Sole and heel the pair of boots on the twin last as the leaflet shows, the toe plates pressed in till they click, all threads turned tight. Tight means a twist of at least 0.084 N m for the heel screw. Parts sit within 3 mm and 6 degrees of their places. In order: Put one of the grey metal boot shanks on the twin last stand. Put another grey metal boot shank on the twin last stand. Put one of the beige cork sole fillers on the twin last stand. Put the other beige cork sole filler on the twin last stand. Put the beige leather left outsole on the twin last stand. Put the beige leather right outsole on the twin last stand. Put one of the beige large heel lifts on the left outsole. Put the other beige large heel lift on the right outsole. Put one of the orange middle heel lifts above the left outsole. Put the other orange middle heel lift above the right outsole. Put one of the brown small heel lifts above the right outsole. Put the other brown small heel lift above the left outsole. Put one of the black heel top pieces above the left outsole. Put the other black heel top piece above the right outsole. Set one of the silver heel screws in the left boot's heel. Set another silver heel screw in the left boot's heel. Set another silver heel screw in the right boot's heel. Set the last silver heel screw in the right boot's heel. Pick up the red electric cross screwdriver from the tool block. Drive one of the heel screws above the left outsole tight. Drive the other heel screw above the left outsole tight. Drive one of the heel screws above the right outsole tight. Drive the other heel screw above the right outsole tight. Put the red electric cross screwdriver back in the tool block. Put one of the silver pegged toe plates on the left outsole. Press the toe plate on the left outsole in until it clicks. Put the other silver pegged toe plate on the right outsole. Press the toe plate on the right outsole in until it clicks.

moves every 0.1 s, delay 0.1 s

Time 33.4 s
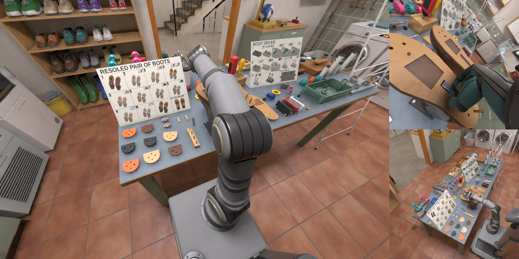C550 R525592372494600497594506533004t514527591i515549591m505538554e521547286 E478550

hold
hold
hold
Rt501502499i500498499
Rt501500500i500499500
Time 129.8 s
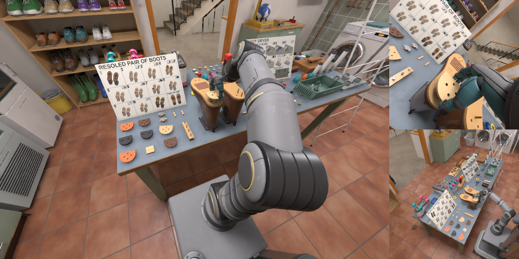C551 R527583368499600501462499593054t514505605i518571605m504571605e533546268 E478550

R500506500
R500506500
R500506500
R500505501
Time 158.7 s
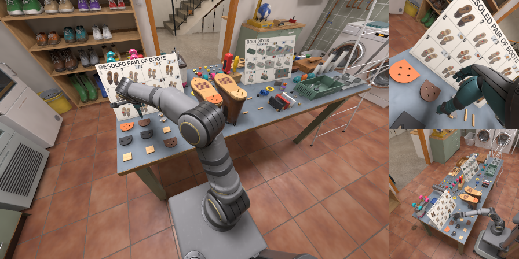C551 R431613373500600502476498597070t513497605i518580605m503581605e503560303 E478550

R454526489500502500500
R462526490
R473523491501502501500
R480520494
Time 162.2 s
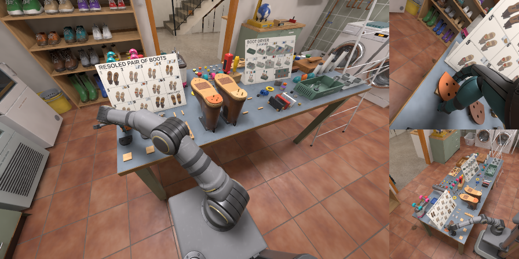C551 R410635368499600502479498598060t513502605i518575605m503575605e487574306 E478550

Rt500504500i500495500m500495500
Rt500504500i500495500m500495500
Rt499500500i500499500m500499500
Rt500511500i500494500m500497500
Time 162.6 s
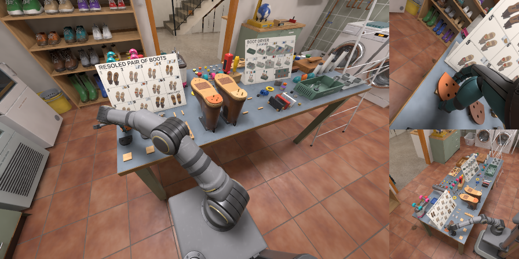C551 R410635368499600502479498598054t513504605i518570605m503570605e487574306 E478550

Rt501522498i500488499m500494499
Rt502530496i500483498m500491498
Rt502528496
Rt502529495i499481497m500489498
hold
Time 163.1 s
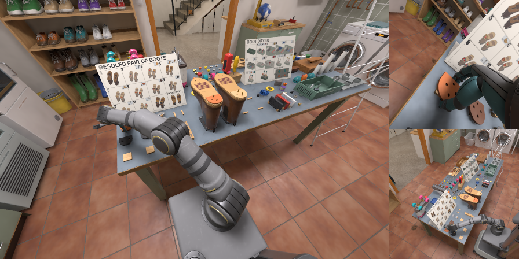C551 R410635368499600502479498598051t513506605i518570605m503570605e487574306 E478550

hold
R502489501
R507478502
R520466505500499500500e520481501
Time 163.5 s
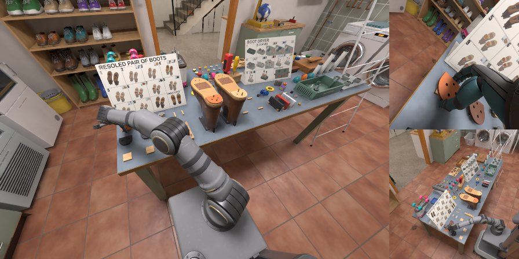C551 R410633368499600502478498598051t513507605i517570605m503570605e488573305 E478550

R535462507
R548461510500498500500
R553463510
R557466510499498500500
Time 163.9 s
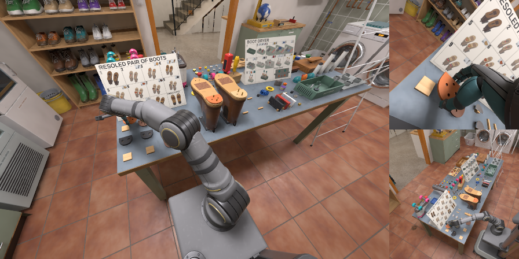C551 R423620370499600503477497597051t513507605i517570605m503570605e501562304 E478550

R558468510
R559469510499498499500
R559470510500498499500
R559470509
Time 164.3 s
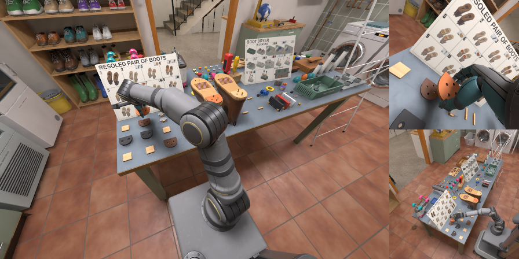C551 R443609374499600502475498597051t513507605i517570605m503570605e514553297 E478550

R559471508500498500500
R559471507
R559471507499498500500
R560470507
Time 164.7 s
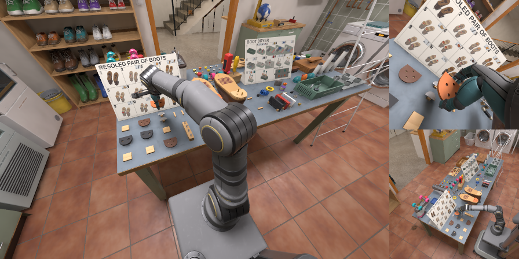C551 R464598377499600502472497596051t513507605i517570605m503570605e523548288 E478550

R560471506500498499500
R560471505500498499500
R559472505500498500500
R560473505500498500500
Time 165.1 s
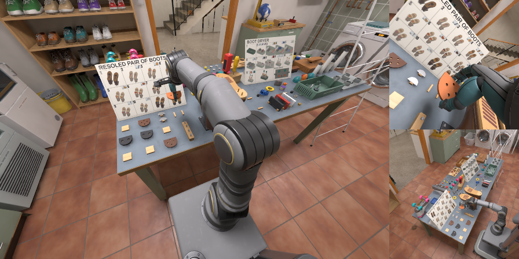C551 R485588378499600502470498595051t513507605i517570605m503570605e527547281 E478550

R560476504500498500500
R562479503500498499500t500528495
R562482503500498499500
R559485503500498500500
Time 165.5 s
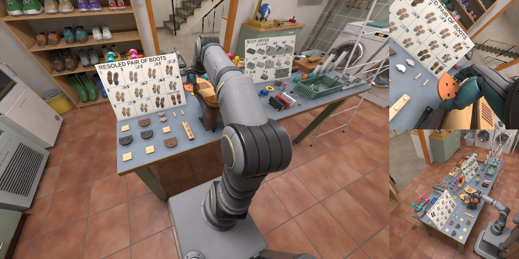C551 R507579380499600502468497595051t513507605i517570605m503570605e529546278 E478550

R554489502499498500500
R553496502
R556503501500498499500
R561508501
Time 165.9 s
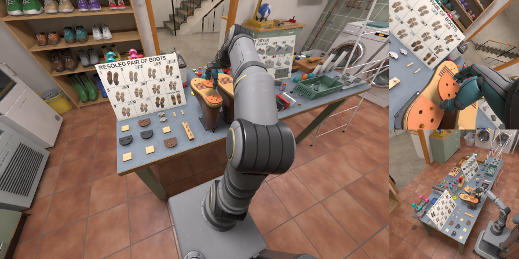C551 R527576380499600502466498594051t512507605i517570605m503570605e531547280 E478550

R563510500500498500500
R560509500
R554509499500498500500
R539510499
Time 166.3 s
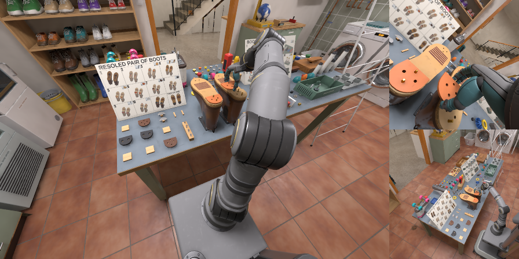C551 R549579380499600502464498593051t512507605i517570605m503570605e534547285 E478550

R525509500t503528495
R511507500
hold
hold
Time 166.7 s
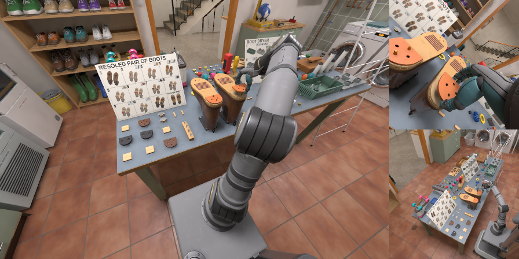C551 R557582380499600502462497593051t513507605i517570605m503570605e536548287 E478550

hold
hold
hold
R499500501
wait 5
R499502501499500500500
R499504501
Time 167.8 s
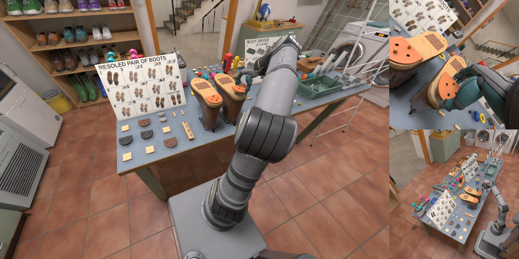C551 R557582380499600502463498593051t513507605i517570605m503570605e536548287 E478550

R499506501498499500500
R500506501
R500506501
R500506501
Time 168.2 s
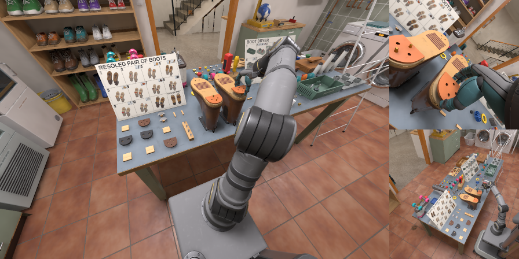C551 R557584380499600500462499592051t513507605i517570605m503570605e536548288 E478550

R500506500
R500506500
R500505500
R500503501
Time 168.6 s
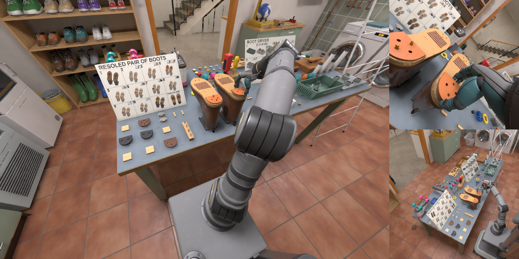C551 R557587380499600500462499592051t513507605i517570605m503570605e536548287 E478550

Rt500528495
hold
hold
R500501500t501522497i500486498m501492498
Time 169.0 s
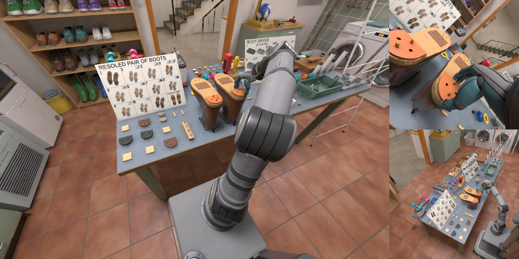C551 R557587380499600500462499592051t512507605i517570605m503570605e536548287 E478550

Rt501507500i500495500m500497500
Rt501500500i500501500m500501500
R500499501t501499500i500502500
Rt500499500i500502500m500502500
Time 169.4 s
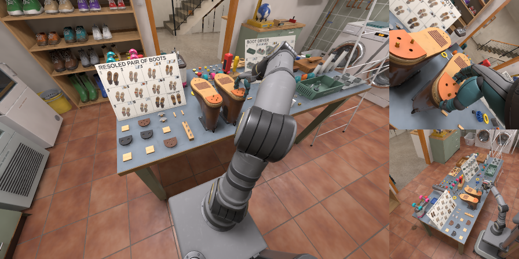C551 R557587380499600501462499592054t513505605i517571605m503572605e536548287 E478550

R499497501t500498500i500502500m500502500
R498491500t500495500i500506500m500506500
R495483500t500493500i500508500m500508500
R480480500t500495500
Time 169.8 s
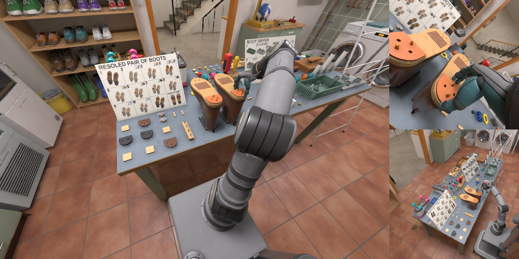C551 R557585380499600500462499592064t513500605i518577606m503577606e536548287 E478550

R463481499
R446485498
R438487498500501500500
R435490498
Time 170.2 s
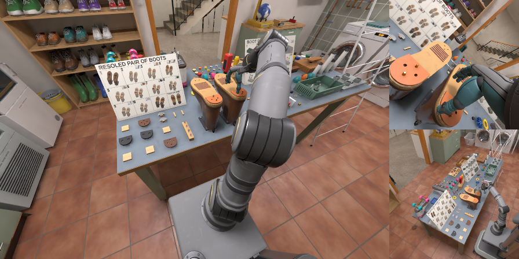C551 R540579379499600500462499593070t513497605i518580605m503580605e532547282 E478550

R436491498
R441496498
R445501499501500500500
R450508499
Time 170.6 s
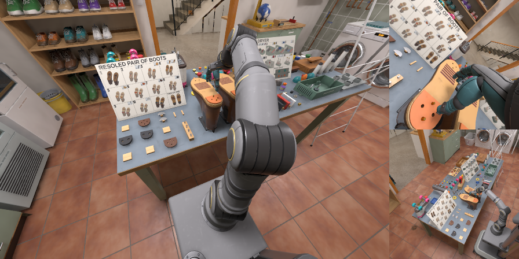C551 R519577379500600501463499593070t513498605i518580605m503580605e530546279 E478550

R453513499
R452521499
R448527499
R445532498
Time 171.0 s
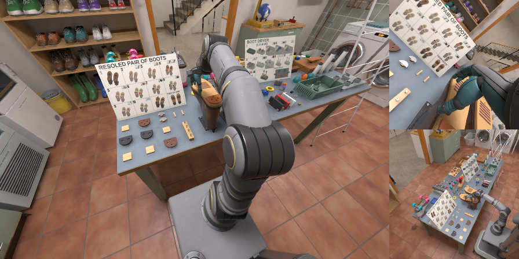C551 R501583378500600501463499593070t513498605i518580605m503580605e528546278 E478550

R444534498
R443535498
R443535499
R443535499
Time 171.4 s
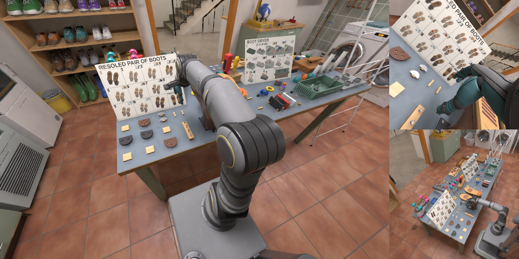C551 R478597377500600501463499593070t513498605i518580605m503580605e526547282 E478550

R443534498
R443534498
R443534498
R443535498e478514531
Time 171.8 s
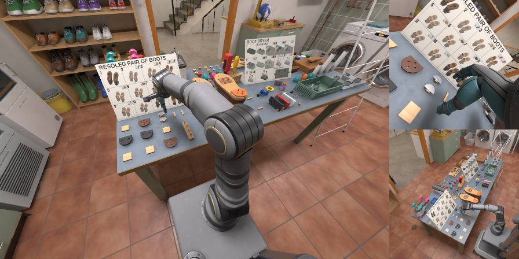C551 R460608376500600501463499593070t513498605i518580605m503580605e520550292 E478550

R444534498
R447534499501501501500
R452533499
R462529499
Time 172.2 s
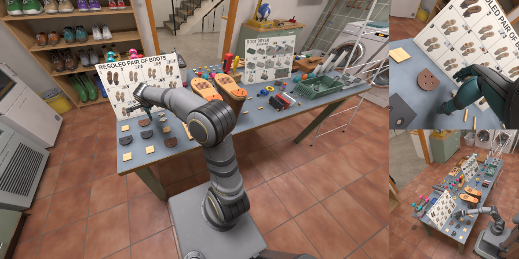C551 R440621376500600502463498593070t513498605i518580605m503580605e511556301 E478550

R473522499500500500500
R486513500
hold
hold
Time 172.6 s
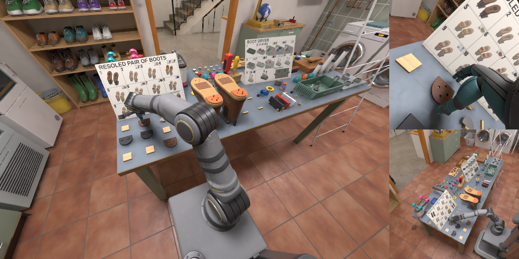C551 R433627375500600501463499593070t513498605i518580605m503580605e505560305 E478550

hold
R501499500
hold
R501499500
R502498500
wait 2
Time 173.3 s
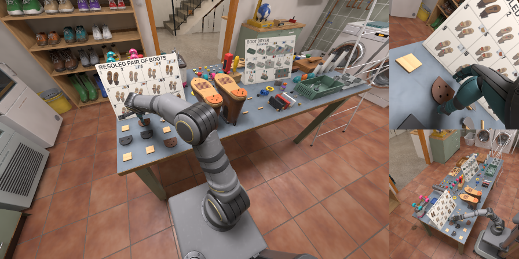C551 R433626375500600502463498593070t513498605i518580605m503580605e506559304 E478550

hold
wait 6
R499510501
R497520501
R497524501
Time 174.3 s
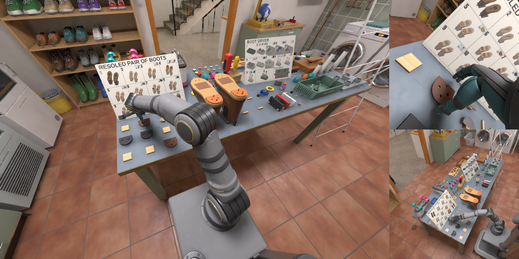C551 R433629375500600502463498593070t513498605i518580605m503580605e505560305 E478550

R498519501
R500510501
R501504501
hold
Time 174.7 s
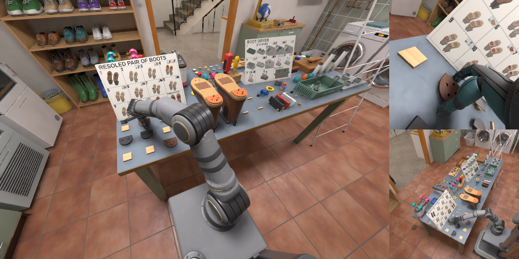C551 R432634375500600502463498593070t513498605i518580605m503580605e503562306 E478550

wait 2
Rt500504500i500496500m500495500
hold
Rt500504500i500496500
Rt500504500i500496500m500495500
